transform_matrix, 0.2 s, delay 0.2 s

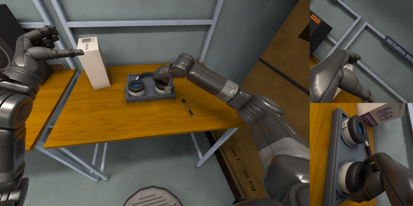R 613 -186 77, 37 -31 -88, 66 76 0, 56, tips 14 -2 124, 16 96 125, 7 44 69, -10 41 61, -21 40 55. L 514 150 356, 66 -75 -1, -72 -62 -31, 96, tips 15 12 123, 21 -106 124, 4 -106 125, -13 -107 122, -28 -104 102. Base. Camera 106 -18 489, 66 -16 -74, -22 -98 2
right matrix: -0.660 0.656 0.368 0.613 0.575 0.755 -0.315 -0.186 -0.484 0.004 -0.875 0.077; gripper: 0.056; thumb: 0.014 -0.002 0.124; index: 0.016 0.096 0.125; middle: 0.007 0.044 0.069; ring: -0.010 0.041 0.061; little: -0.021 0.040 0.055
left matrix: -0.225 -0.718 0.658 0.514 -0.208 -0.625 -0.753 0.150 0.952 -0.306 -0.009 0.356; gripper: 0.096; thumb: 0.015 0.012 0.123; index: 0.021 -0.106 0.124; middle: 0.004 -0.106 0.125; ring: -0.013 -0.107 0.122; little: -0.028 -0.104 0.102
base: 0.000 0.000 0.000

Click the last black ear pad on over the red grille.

right matrix: -0.670 0.642 0.372 0.613 0.564 0.766 -0.308 -0.186 -0.483 0.003 -0.876 0.078; gripper: 0.059; thumb: 0.014 -0.003 0.124; index: 0.016 0.098 0.125
left matrix: -0.226 -0.718 0.658 0.514 -0.208 -0.625 -0.753 0.151 0.952 -0.307 -0.008 0.356
